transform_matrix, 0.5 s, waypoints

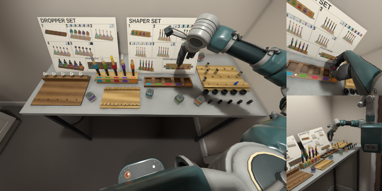R 507 -308 157, -2 9 -100, 85 -53 -6, 4, tips 15 37 125, 24 56 126, 6 56 125, -10 41 58, -22 42 52. Base. Camera 121 -23 538, 53 -14 -83, -25 -97 0
matrix: 0.530 0.848 -0.021 0.507 0.846 -0.526 0.087 -0.308 0.062 -0.064 -0.996 0.157; gripper: 0.004; thumb: 0.015 0.037 0.125; index: 0.024 0.056 0.126; middle: 0.006 0.056 0.125; ring: -0.010 0.041 0.058; little: -0.022 0.042 0.052
base: 0.000 0.000 0.000

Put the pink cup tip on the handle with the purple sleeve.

matrix: 0.478 0.878 -0.009 0.577 0.878 -0.477 0.036 -0.122 0.027 -0.025 -0.999 0.199; gripper: 0.000; thumb: 0.016 0.045 0.122; index: 0.023 0.052 0.124; middle: 0.006 0.053 0.124; ring: -0.010 0.042 0.058; little: -0.021 0.041 0.053
